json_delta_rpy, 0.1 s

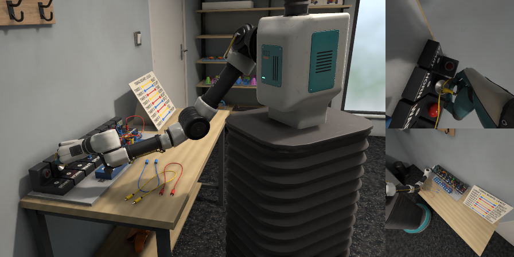R 633 -484 822, 23 -88 -43, 97 25 1, 0, tips 18 35 106, 19 56 108, 6 45 63, -10 42 56, -22 42 51. Base. Camera 641 673 1307, -40 -85 -34, -90 43 -3

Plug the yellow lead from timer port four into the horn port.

{"arm": {"position": {"x": -0.4, "y": 0.2, "z": -5.9}, "rotation": {"roll": 0.1, "pitch": -0.2, "yaw": 0.0}}}
